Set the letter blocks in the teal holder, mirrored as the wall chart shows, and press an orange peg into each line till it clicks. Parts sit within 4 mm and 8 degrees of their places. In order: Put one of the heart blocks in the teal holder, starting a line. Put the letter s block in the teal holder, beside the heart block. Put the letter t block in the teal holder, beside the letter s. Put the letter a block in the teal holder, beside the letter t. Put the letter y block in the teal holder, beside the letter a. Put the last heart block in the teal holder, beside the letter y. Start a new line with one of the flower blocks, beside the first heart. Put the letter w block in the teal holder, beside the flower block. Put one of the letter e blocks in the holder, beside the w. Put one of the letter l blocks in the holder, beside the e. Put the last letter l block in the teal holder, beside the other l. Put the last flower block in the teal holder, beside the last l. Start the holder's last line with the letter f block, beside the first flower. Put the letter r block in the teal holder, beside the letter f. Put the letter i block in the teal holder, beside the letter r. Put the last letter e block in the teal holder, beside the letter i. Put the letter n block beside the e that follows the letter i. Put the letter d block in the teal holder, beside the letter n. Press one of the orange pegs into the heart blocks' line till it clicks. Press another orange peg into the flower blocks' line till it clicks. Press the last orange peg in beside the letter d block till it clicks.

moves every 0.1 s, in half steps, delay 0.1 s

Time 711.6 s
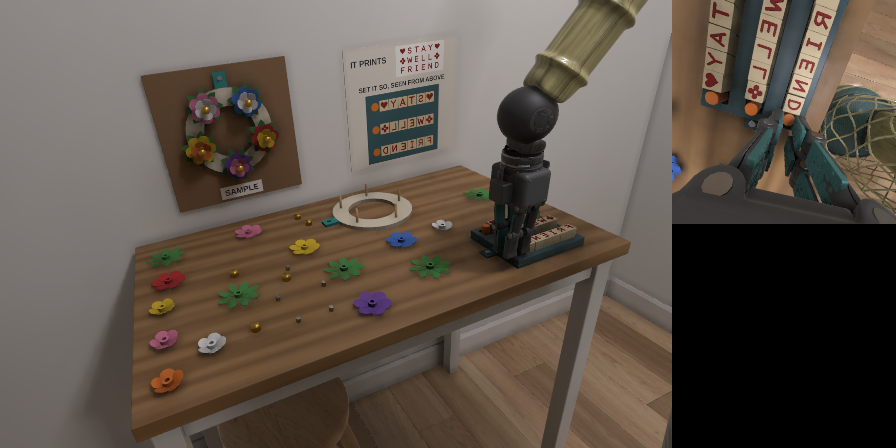C528 R570603413500600500538500407014e644450412

R500496500500500500500
R500500500
hold
hold
hold
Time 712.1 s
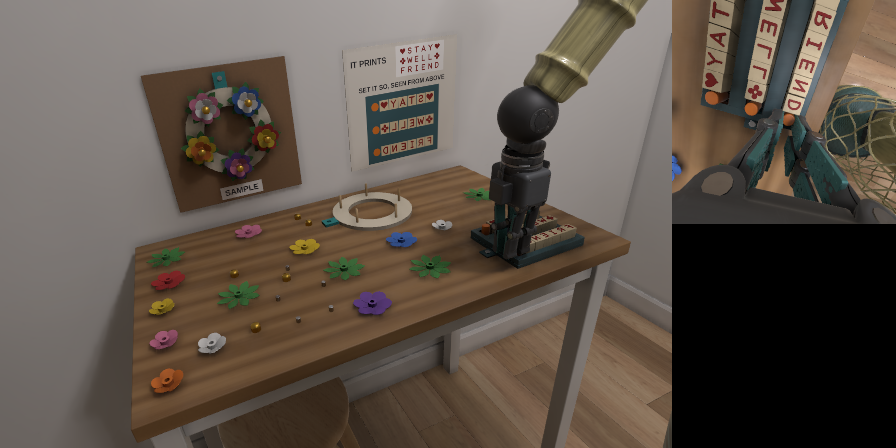C528 R570603413500600500538500407014e644450412

hold
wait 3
R500500500500500500517
hold
hold
hold
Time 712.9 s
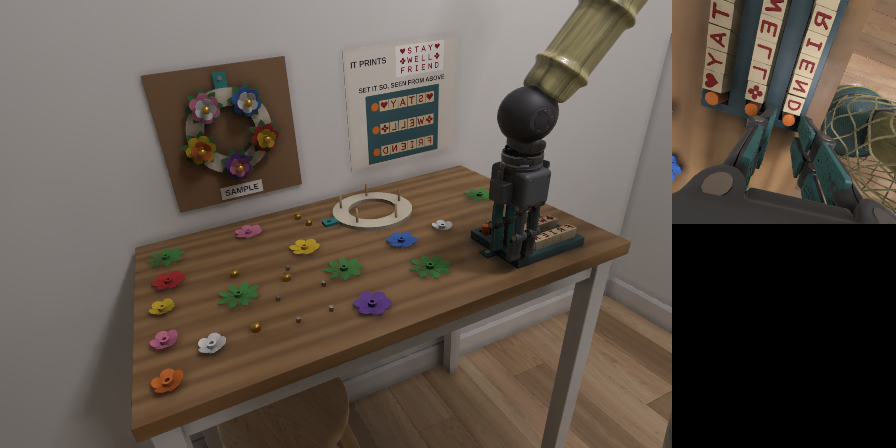C528 R570603413500600500538500407031e644450412

hold
R499488498
R500472500
R503448500
R506430500e562482471
R519416507e584484466
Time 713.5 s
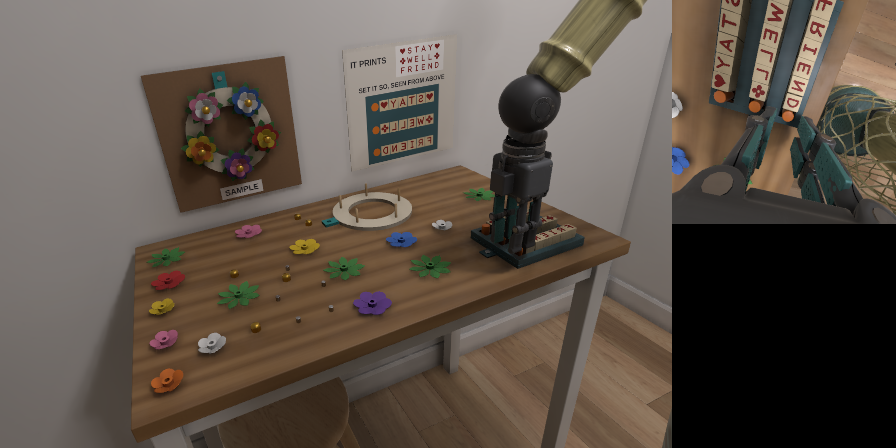C528 R570595413500600500538500407031e653447407

R540410516e606488458
R563414525e625498453
R584424534e637514448
R597440538e635526449
R604454543e629534452
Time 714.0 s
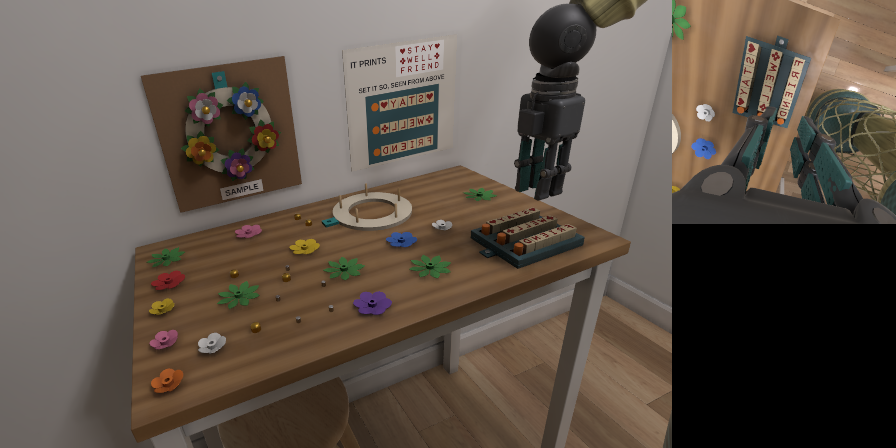C528 R585573419499600500538500407031e687449395

R588470536e597530460
R558486522e560524478
R537492516e549534493
R533494514e564566511
R534496513e577598524
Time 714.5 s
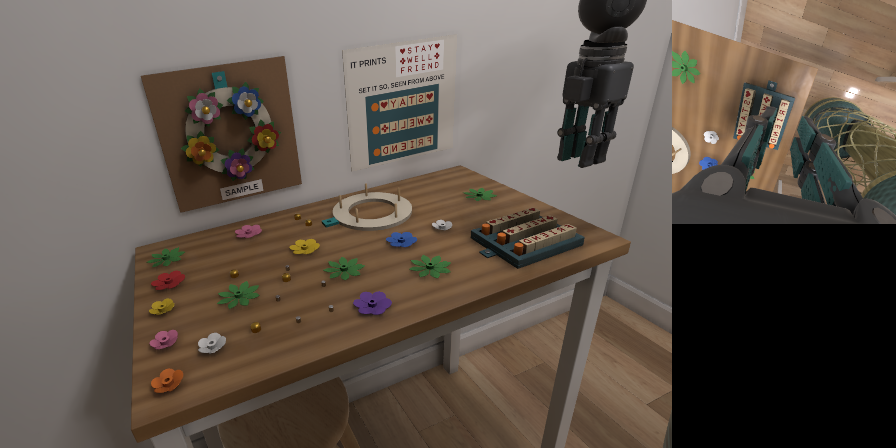C528 R603566426499600500538500408031e709461390

R532496513e570602525
R522498510e551580517
R508498504e521538509
R500500500e503508503
Re498498501
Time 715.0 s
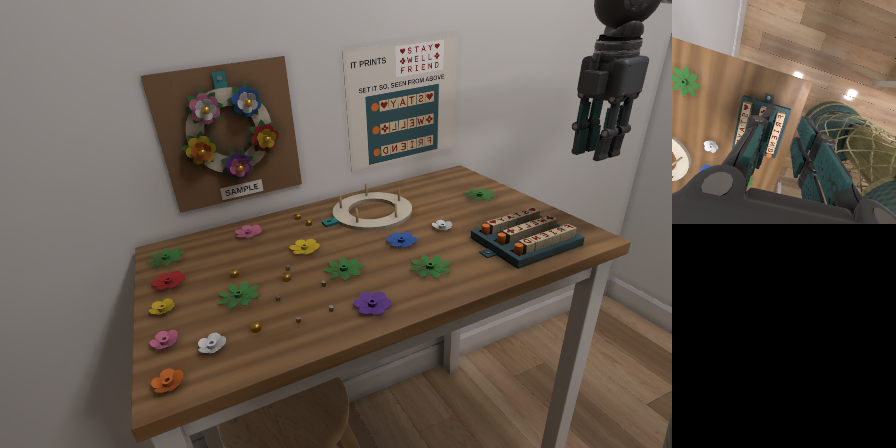C528 R609566429499600500538500407031e720478394

hold
hold
hold
hold
hold
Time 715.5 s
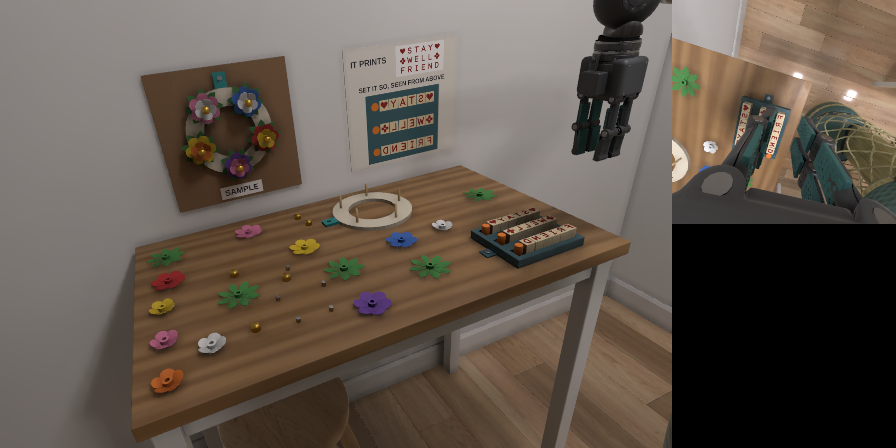C528 R609566429500600500538500407031e720477394

hold
hold
hold
hold
hold
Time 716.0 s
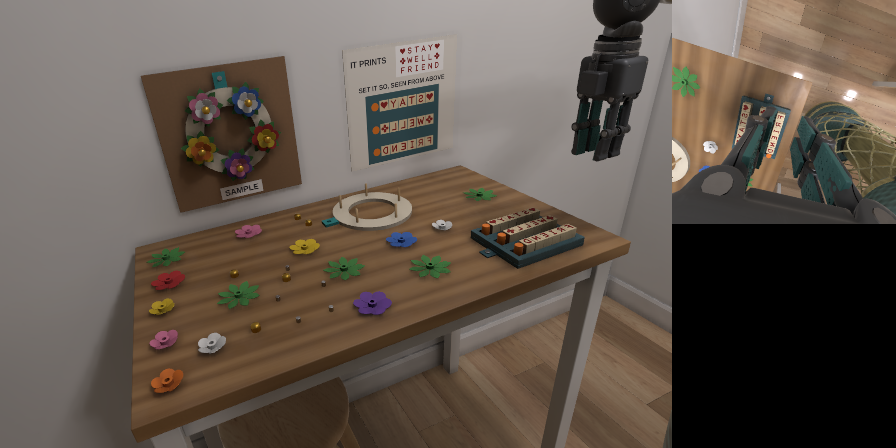C528 R609566429500600500538500407031e720477394

hold
hold
hold
hold
hold
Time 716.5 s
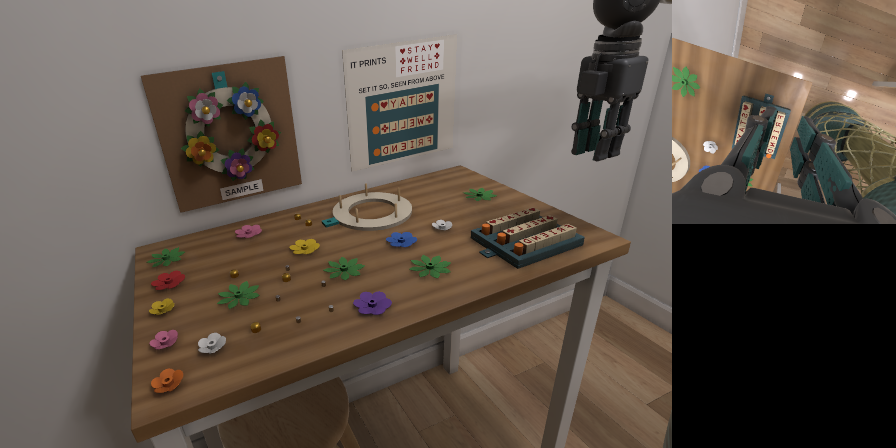C528 R609566429500600500538500407031e720477394

done
